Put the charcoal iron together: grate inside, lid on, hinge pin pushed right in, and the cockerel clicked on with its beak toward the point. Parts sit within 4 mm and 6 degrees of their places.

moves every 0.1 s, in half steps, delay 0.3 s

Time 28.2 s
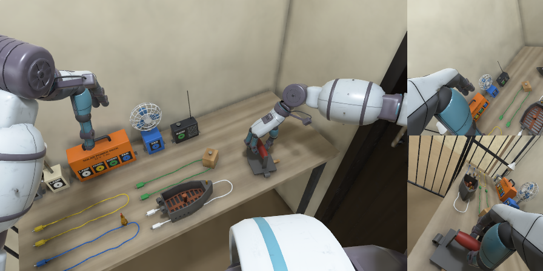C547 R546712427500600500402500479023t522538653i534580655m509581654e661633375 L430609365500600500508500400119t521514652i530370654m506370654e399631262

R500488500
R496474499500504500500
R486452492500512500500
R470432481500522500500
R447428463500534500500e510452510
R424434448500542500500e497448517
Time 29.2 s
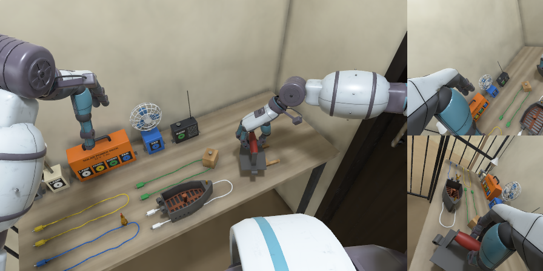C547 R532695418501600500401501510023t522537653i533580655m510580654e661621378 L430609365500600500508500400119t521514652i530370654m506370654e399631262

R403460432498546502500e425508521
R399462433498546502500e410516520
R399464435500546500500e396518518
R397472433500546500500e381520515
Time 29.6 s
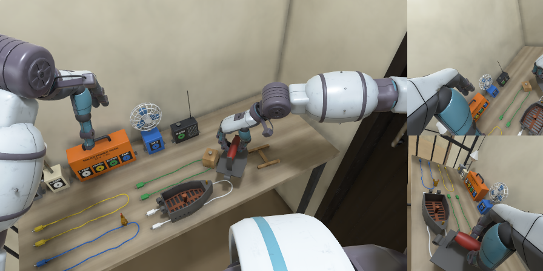C547 R512686405500600500409500541023t522537653i533580655m510580654e649619383 L430609365500600500508500400119t521514652i530370654m506370654e399631262

R396480431500546500500e370522511
R397486433500546500500e360522502
R399500435502546500500e355528493
R408516439502544500500e361532484
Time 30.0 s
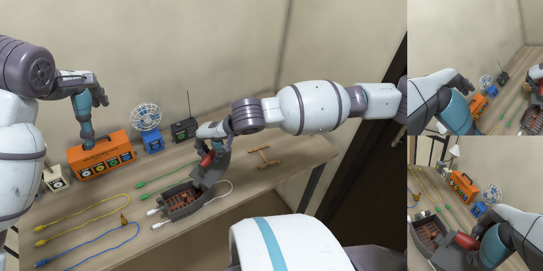C547 R491681391500600499427500568023t522537653i533580655m510580654e626623386 L430609365499600500508500400119t521514652i530370654m506370654e399631262

R430536451500534500500e393536478
R454544470500522500500
R479540487e466536482
R495526495e489534486
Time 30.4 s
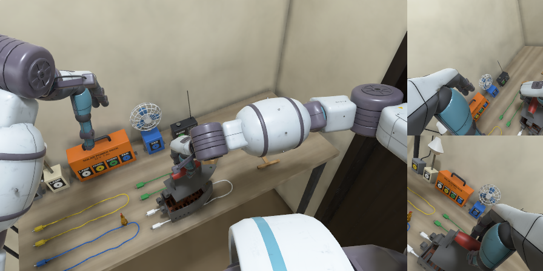C547 R473684379500600499450500587023t522537653i533580655m510580654e600630383 L430609365500600500508500400119t521514652i530370654m506370654e399631262

R502510500
hold
R500496498
hold
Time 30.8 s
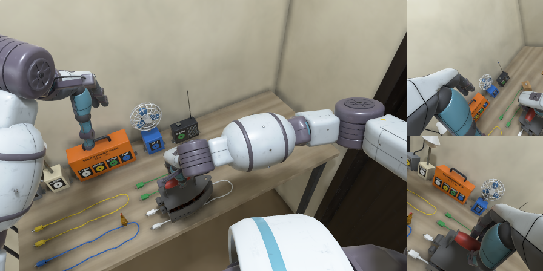C547 R470691377500600500454500589023t522537653i533580655m510580654e596636380 L430609365500600500508500400119t521514652i530370654m506370654e399631262

hold
hold
hold
R502494500
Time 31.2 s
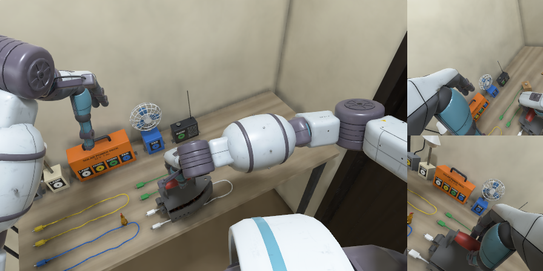C547 R470691377500600500453500589023t522537653i533580655m510580654e596636380 L430609365500600500508500400119t521514652i530370654m506370654e399631262

hold
hold
hold
hold
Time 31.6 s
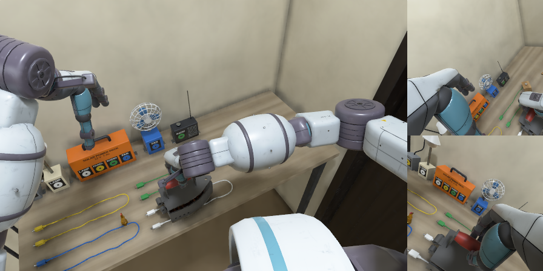C547 R470691377500600500453500589023t522537653i533580655m510580654e596636380 L430609365500600500508500400119t521514652i530370654m506370654e399631262

R502500502
R503504504500502502500
R503506504
R502504500
R502502500
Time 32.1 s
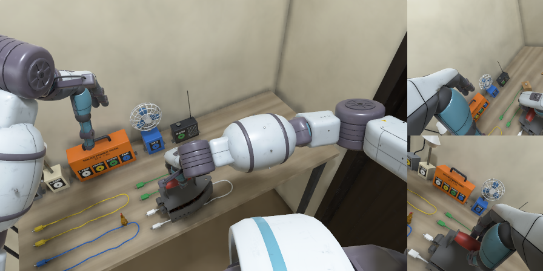C547 R470692378499600500454500589023t522537653i533580655m510580654e597636380 L430609365500600500508500400119t521514652i530370654m506370654e399631262

R500504500
R500506500
R500508498
R500496500
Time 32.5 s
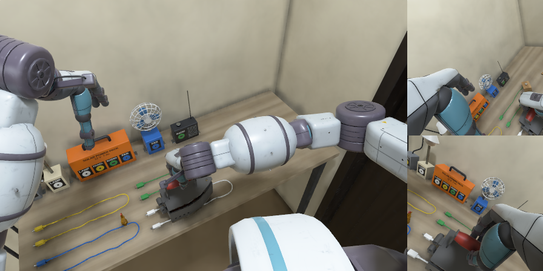C547 R471693378499600500454500589023t522537653i533580655m510580654e597638379 L430609365500600500508500400119t521514652i530370654m506370654e399631262

R500494500
hold
hold
hold
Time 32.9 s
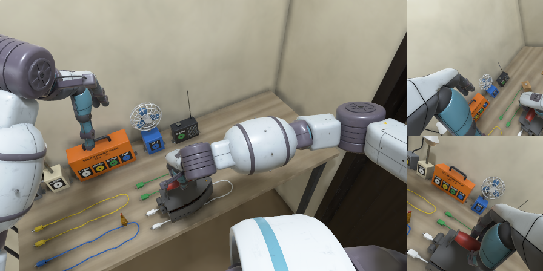C547 R471694378499600500454500589023t521537653i533580655m510580654e597638379 L430609365500600500508500400119t521514652i530370654m506370654e399631262

hold
R504496497
R504498497500500502500
R504498497500498502500
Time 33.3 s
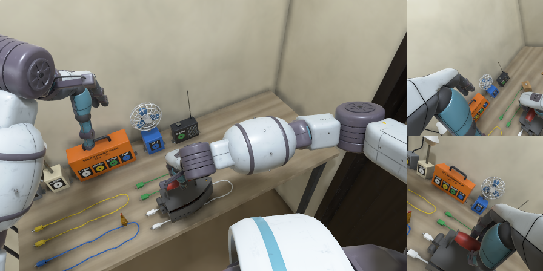C547 R471693378499600500454500589023t522537653i533580655m510580654e597638379 L430609365500600500508500400119t521514652i530370654m506370654e399631262

hold
R502496498500498500500
R502498498
R500500500
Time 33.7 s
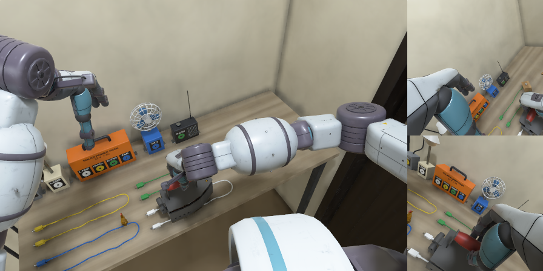C547 R471694377498600500453499588023t522537653i533580655m510580654e598638379 L430609365500600500508500400119t521514652i530370654m506370654e399631262

R500500502
R500500500
hold
hold
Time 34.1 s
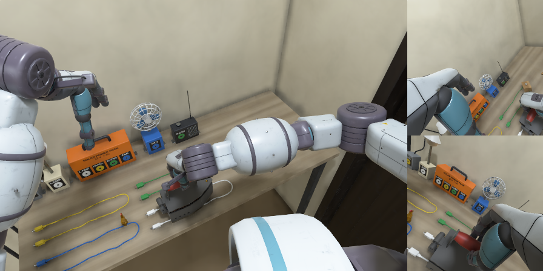C547 R471694378498600500453499588023t522537653i533580655m510580654e598639379 L430609365500600500508500400119t521514652i530370654m506370654e399631262

R500494500500502500500
hold
hold
hold
R502500500
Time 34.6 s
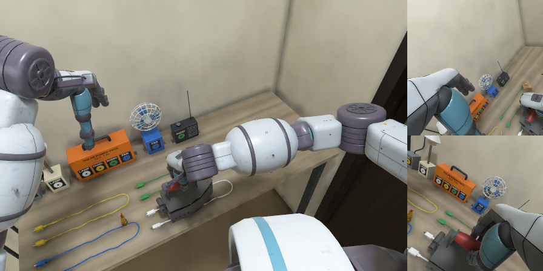C547 R471695378498600500454499589023t522537653i533580655m510580654e598639379 L430609365500600500508500400119t521514652i530370654m506370654e399631262

R502502500
R502506500
R500506500
R500506500498500500500
R500504500
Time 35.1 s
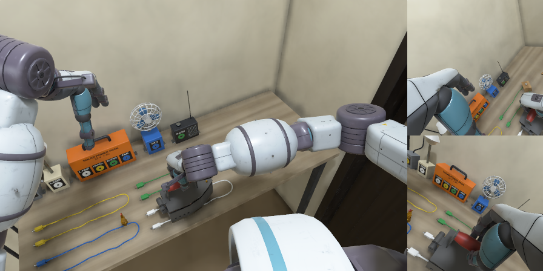C547 R471695378498600500454499589023t522537653i533580655m510580654e598639379 L430609365500600500508500400119t521514652i530370654m506370654e399631262

R500504500
R500504500
R500502500
R500496500
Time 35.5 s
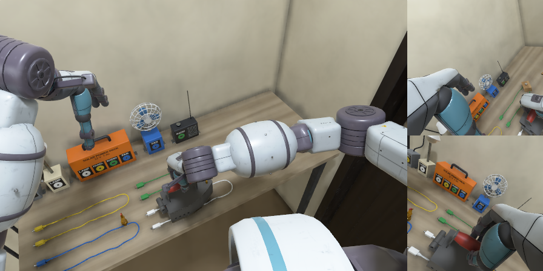C547 R471697378498600499454500589023t522537653i533580655m510580654e598641378 L430609365500600500508500400119t521514652i530370654m506370654e399631262

hold
hold
hold
hold
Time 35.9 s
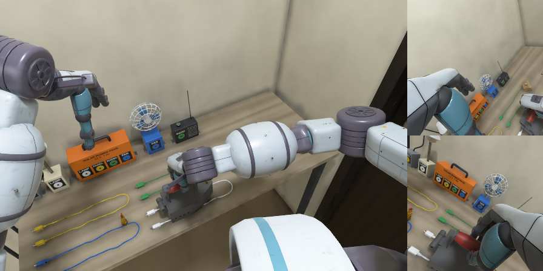C547 R471698378498600499454500589023t522537653i533580655m510580654e598641378 L430609365500600500508500400119t521514652i530370654m506370654e399631262

hold
R500500498t501513497i500493498m499494498
Rt500503500i500498500m500498500
Rt500499500i500501500m500501500
hold
Rt500500499i500501499m500501499
Rt500499500i500501500
Rt500496500i499504500m500503500
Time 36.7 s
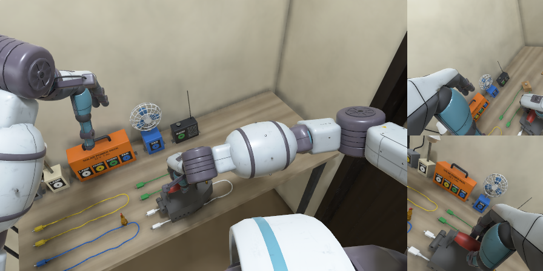C547 R471698378498600499454500589027t521535653i534582655m510582654e598641378 L430609365500600500508500400119t521514652i530370654m506370654e399631262

Rt500492500i499508500m500508500
Ri500507500m500508501
Ri501504500m500504500
Ri501500500
hold
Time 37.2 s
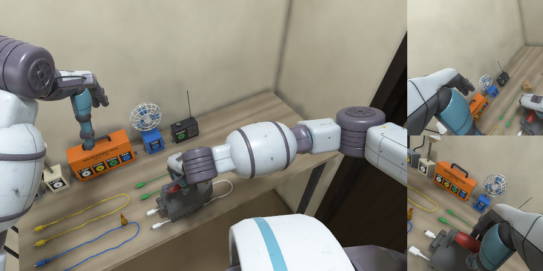C547 R471698377498600499454500589040t521528653i533589655m510589654e598641378 L430609365500600500508500400119t521514652i530370654m506370654e399631262

R500494502
R500480502
R503458504500498500500
R506432511500490500500
R515422530502480500500e533446525
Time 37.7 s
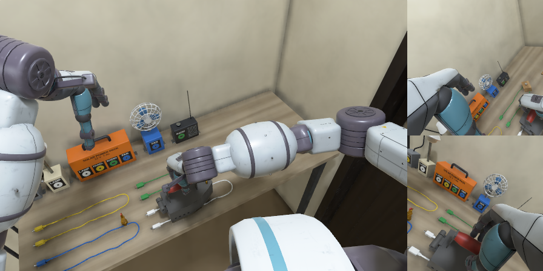C547 R471697378498600499454500589042t521527653i534589655m510589654e598641378 L430609365500600500508500400119t521514652i530370654m506370654e399631262

R533446563502468498500e564444527
R549478593500458498500e589456523
R558506608500454500500e598472515
R558516610500456500500
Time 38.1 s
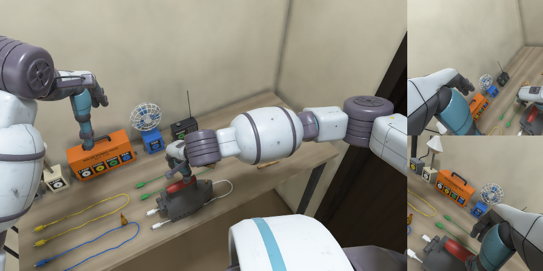C547 R474683384499600500442499582042t521527653i534589655m510589654e605631382 L430609364500600500508500400119t521514652i530370654m506370654e399631261

R556528608500458500500
R553540602500460500500
R550556597500460502500
R544566586500464502500e526508497
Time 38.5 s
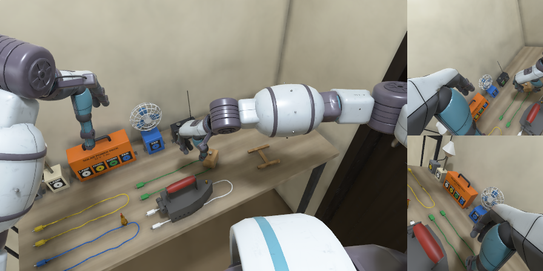C547 R485686406500600500420500560042t521527653i534589655m510589654e622626385 L430609365500600500508500400119t521514652i530370654m506370654e399631262

R534576567500472500500e509518494
R522572545500482500500e499526492
R512556522500490500500e497526492
R505536507e497516494
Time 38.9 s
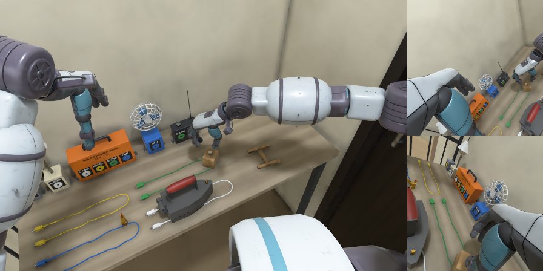C547 R493697421500600500408500540042t521527653i534589655m510589654e627627384 L430609365500600500508500400119t521514652i530370654m506370654e399631262

hold
R500504498
hold
hold
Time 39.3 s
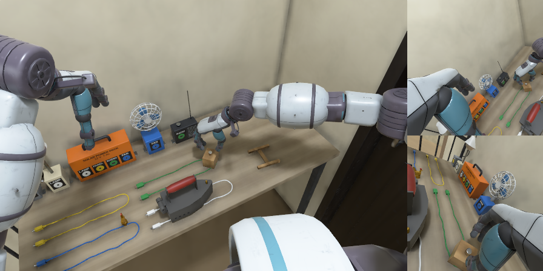C547 R496707426500600500406500533042t521527653i534589655m510589654e627632383 L430609365500600500508500400119t521514652i530370654m506370654e399631262

hold
hold
R498500500
hold
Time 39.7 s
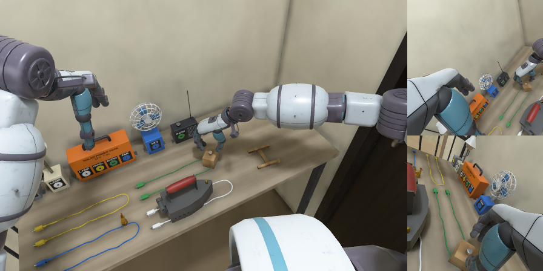C547 R496707426500600500406500534042t521527653i534589655m510589654e627632383 L430609365500600500508500400119t521514652i530370654m506370654e399631262

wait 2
R500510502t500502500i500496500m499498500 Lt500498501i500502501m500502500
R503522504t500505500i500494500m499496500 Lt500496501i500505501m500505500
R503534504i500494500m500496500
R501534504t500504500i500494499m500496500 Lt500495501i500505500m500505500
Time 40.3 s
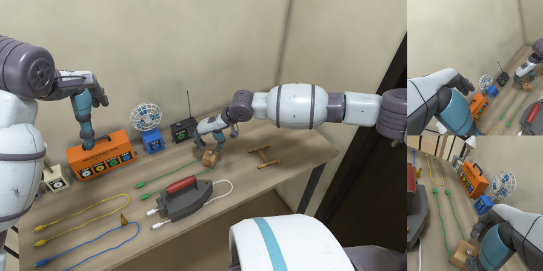C547 R495707426500600500406500534042t521527653i534589655m510589654e626632383 L430609365500600500508500400119t521514652i530370654m506370654e399631262

R500528502t500504500i500494499m500496500 Lt500494500i500505500m500505500
R502520502i500495500m500496500 Li500505500m500505500
Rt500504500i500496500m500496500 Lt500496500i500505500m500505500
Rt500504500i500496500m500496500 Lt500495500i500504500m500505500
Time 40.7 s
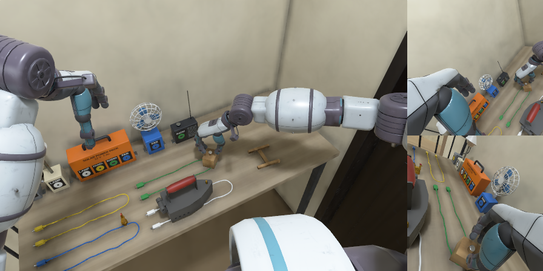C547 R496714426500600500406500534030t522532653i534581654m509584654e625636382 L430609365500600500508500400111t522508653i530378655m506376654e399631262

Rt500504500i500495500m500496500 Lt500494500i500504500m500505500
Rt500504500m500496500 Li500504500m500505500
Rt500504500i500495500m500496500 Lt500495500i500504500m500505500
Rt500504500i500495500m500496500 Lt500495500i500504500m500505500
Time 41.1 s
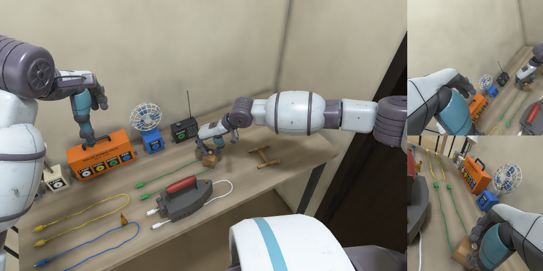C547 R496715427500600500406500534021t522537653i534576654m509579654e625636381 L430609365500600500508500400098t522501653i530384655m506382654e399631262

Rt499500500i500495500m500496500 Lt500495500i500504500m500505500
Rt500499500m500496500 Lt500495500i500504500m500505500
Ri499500500m500496501 Lt500495500i500505500m500505500
Rm500495500 Lt500495500i500505500m500505500
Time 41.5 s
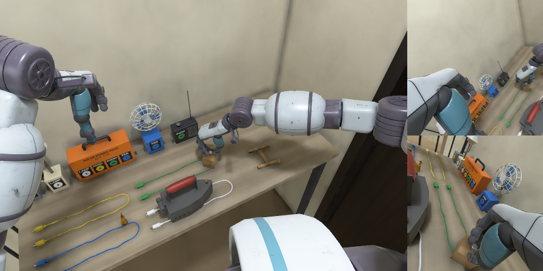C547 R496715427500600500406500534013t522540653i534571655m509575654e625636381 L430609365500600500508500400087t522496653i530388655m506388654e399631262

Rm500495500 Lt500496500i500505500m500505500
Rt500503499i500499499m500499499 Lt500496500i500505500m500505500
Rt500508498i500496499m500498498 Lt500496500i500505500m500505500
Rt501512497i499494498m500496497 Lt500496500i500505500m500505500
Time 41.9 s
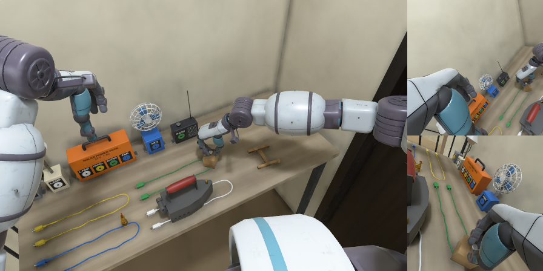C547 R496715426500600500406500534011t521539653i533570655m509570655e625636381 L430609365500600500508500400074t522489653i530395655m506395654e399631262

Rt500507499i499496499m500497499 Lt500496500i500505500m500505500
Lt500496500i500505500m500505500
Rt501505499 Lt500496500i500505500m500505500
Rt501507498i499496498m499497498 Lt500496500i500505500m500505500
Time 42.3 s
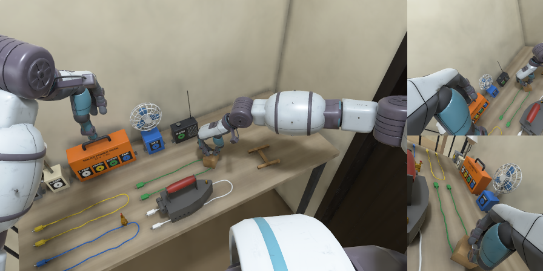C547 R496715427500600500406500534006t521542653i534568654m509569654e625636381 L430609365500600500508500400063t522484653i529401655m506401654e399631262

Rt501509498i499494499m499495498 Lt500496500i500505500m500505500
Ri499494498 Lt499496500i500505500m500505500
Lt499496500i500505500m500505500
Lt500496500i500505500m500505500
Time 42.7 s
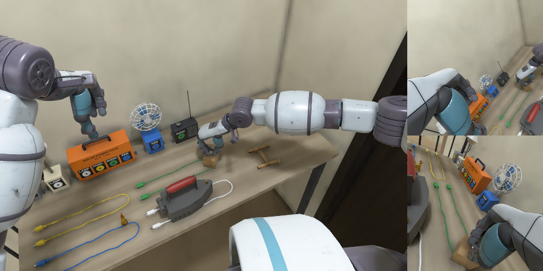C547 R496715427500600500406500534006t521542653i533568654m509568654e625636381 L430609365500600500508500400052t522480653i529407655m506407654e399631262

Rt501509497 Lt500496500i500505500m500505500
Lt500496500i500505500m500505500
Lt500496500i500505500m500505500
Lt500495500i500506500m500505500
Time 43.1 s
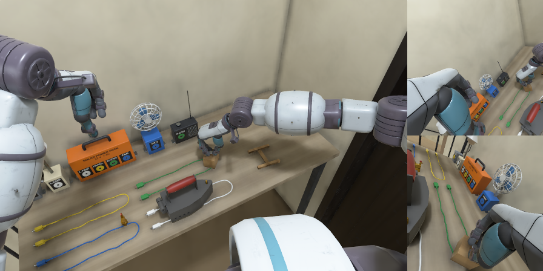C547 R496715427500600500406500534005t521543653i534568654m508567654e625636381 L430609365500600500508500400041t521475653i529413655m506414654e399631262

Lt500495500i500506500m500505500
Lt500495500i501506500m500505500
Lt500495500i501506500m500505500
Lt500495500i500506500m500505500
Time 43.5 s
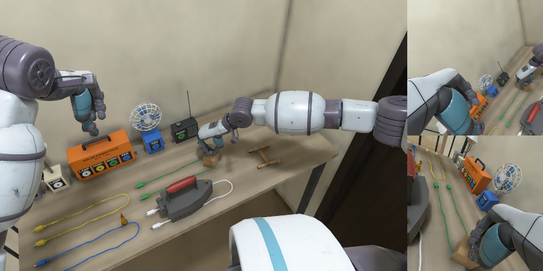C547 R496715427500600500406500534004t521543653i534568654m508567654e625636381 L430609365500600500508500400030t521470653i529420655m506420655e399631262

Lt500495500i500506500m500505500
Lt500495500i500506500m500505500
Lt500495500i500506500m500505500
Lt500495500i500506500m500505500
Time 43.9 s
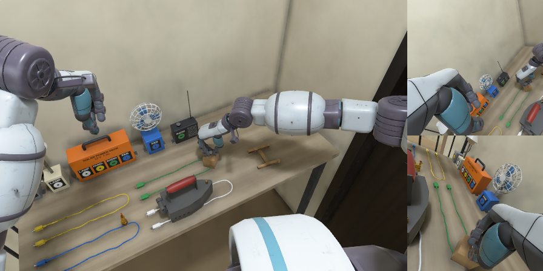C547 R496715427500600500406500534004t521543653i534568654m508567654e625636381 L430609365500600500508500400017t522464653i530428655m506426655e399631262

Lt500495500m500505500
Lt500495500m500504500
R500498500 L502504502t500495500
R500488500 L509518505498496498500t499494500
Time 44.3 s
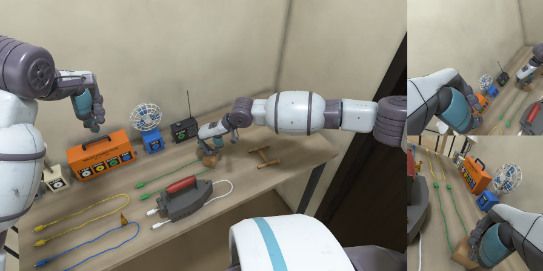C547 R496715427500600500406500534004t521543653i534568654m508567654e625636381 L430609365500600500508500400004t522458653i530434655m506432655e399631262

R500472500 L520540509493490497500t499494500
R500448500e508468511 L537572514491484495500t500498499i500501499m500501499
R500426498e513456514 L550598518489482496500t501496498i500503498m500502499
R498402490e515448516 L558612518489482496500t501493498i499505498
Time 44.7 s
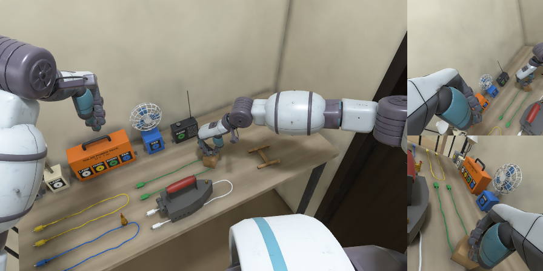C547 R496714427500600500406500534004t521543653i534568654m508567654e626635382 L431611365500600499510499401000t521452654i530436655m506435655e399632261

R498390476e519444515 L558614520489482496500t500496499i500502499
R496390452t500509497e521444513 L558616520489482496500
R493406424504500501500i499494498e526456508 L556618519489484496500i500503499
R488428397518502509500t500511497i499493498m500495498 L556620519491484497500e510526521
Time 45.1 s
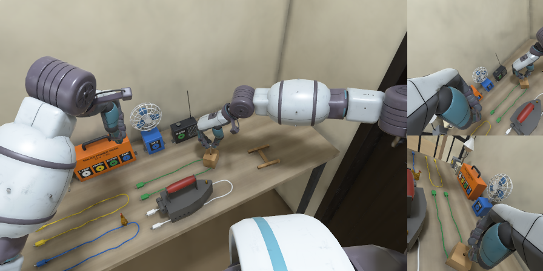C547 R496697425500600500406500534004t521543653i534568654m508567654e629625385 L442631369504600491522491403000t521450653i530436655m506437654e399634261

R488452384531504517500t501512497 L554618519491484497500e517546529
R490474384538506522500 L550610518491486497500
R489486392541506523500t501513496i498493497m500494497 L544602517491486497500
R489498400543506525500 L535596514494488499500
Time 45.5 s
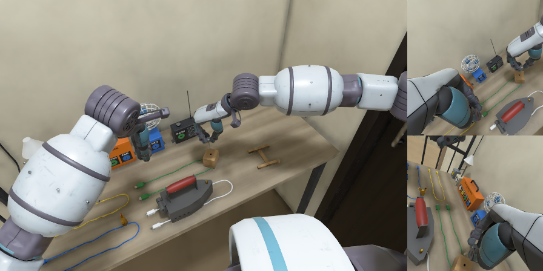C547 R494679409496599509406493535004t521543653i534567654m509567654e636620385 L453656373508598484534482408000t521450653i530435655m506437654e401638265

R487504405543506527500 L528588511494490499500
R487512405546506529500e496628444 L519572507494492501500
R485516405546506529500e491630435 L513550502496494501500
R484522407546506530500e487630425 L504528501
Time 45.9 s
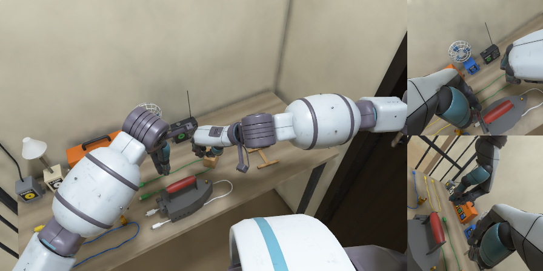C547 R491676389481591538411467533003t521544653i534567654m509568654e639640379 L461677376511597479542476412000t521450653i530435655m506437654e407650270

R484528411546506530500e486624419 L500514500
R483532414546504529500e482610422
R481538416546504529500e474588432
R477544417548504530500e466578433
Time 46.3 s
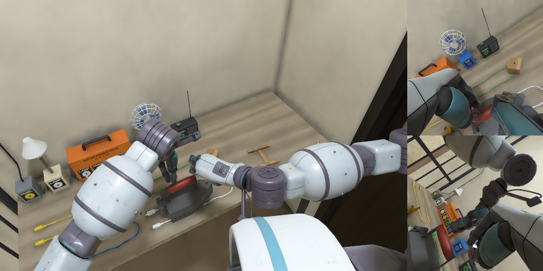C547 R488678371466569564422441522003t521544653i534567654m509568654e637665364 L464686376512597477545474415000t521450653i530435655m506437654e409654271

R473552415548504532500e458574432
R468564412548502532500e445570432
R458578414544502529500e428560438 Lt500498499i500502499
R450590422539500526500e412552440
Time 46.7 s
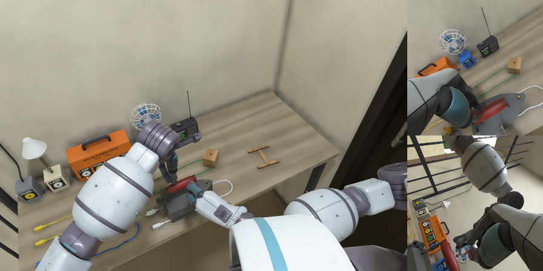C547 R484683355457537582438422502003t521544653i534567654m509568654e631681351 L464686376512597477545474414000t521450653i530435655m506437654e409653271

R442598449525500516500e412540449
R438604484511500506500e419530457
R444588518e436514471 Li499503499
R457570534e452504484
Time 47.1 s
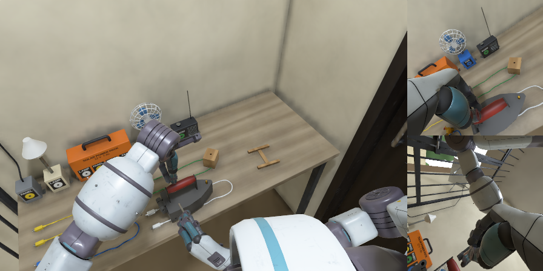C547 R475697339453502588455413478003t521544653i534567654m509568654e615692339 L464686376512597477545474414000t521450653i530435655m506437654e409654271

R474544535
R484528525 Li500503499
R492512514
hold
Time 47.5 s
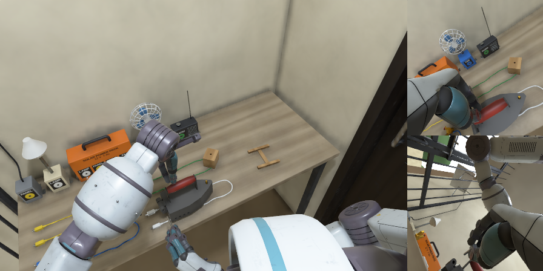C547 R465714342454499589456413476003t521544653i534567654m509568654e604694334 L463686376512597477545474414000t521451653i529436655m506437654e409653271

hold
hold
R500500500
L498508498
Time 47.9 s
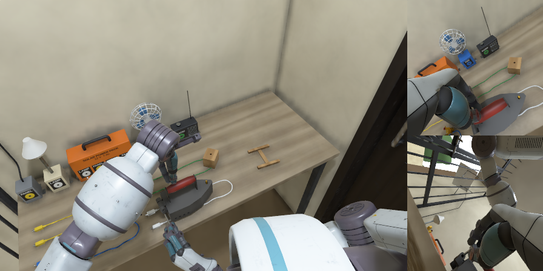C547 R464716345453499588456413476003t521544653i534567654m509568654e603694334 L464686376512597477545474414000t521451653i530436654m506437654e409654271

L496520499500498500500
L498530498
L500532498
L502528498
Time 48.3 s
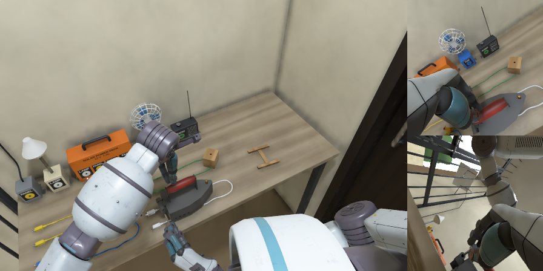C547 R464716345453500588456413476003t521544653i534567654m509568654e603694334 L463688376512597477545474415000t521451653i530436654m506437654e409654270

L503530493i500504499m500500501
L505532491t501494499i500508499m499499502
L505534491
L506536491
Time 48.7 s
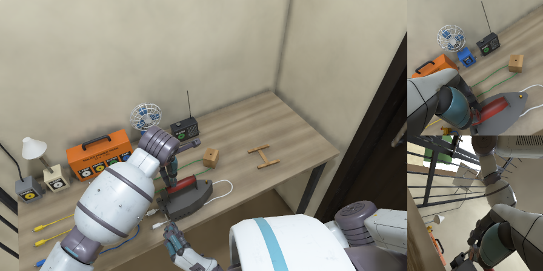C547 R464716345453500588456413476003t521544653i534567654m509568654e603694334 L463691376512597478546475415000t521452653i530436654m506441651e410655269

hold
hold
hold
R494500509504500501500
R492502514507502503500e494508489 L506538489
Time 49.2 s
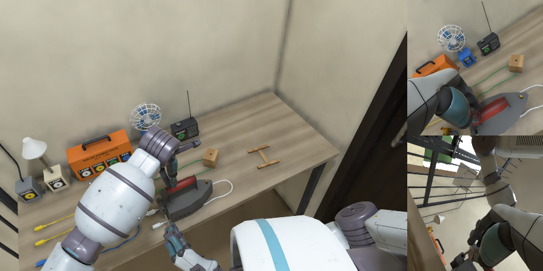C547 R464717344453500588456413477003t521544653i534567654m509568654e603694334 L463691376512597478546475415000t521452653i530437655m506442651e410655269

R491500516e497512480
R494500511502502502500t502512497m499493497e501512482
R494498513e499504494
R494500511e498502500
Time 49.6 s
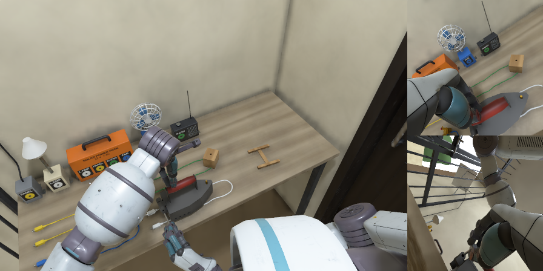C547 R463717346454497589457413475003t521544653i534567654m509568654e602696332 L463691376512597478546475415000t521452653i530437655m506442651e410655269

R494498511t501513496
hold
hold
hold
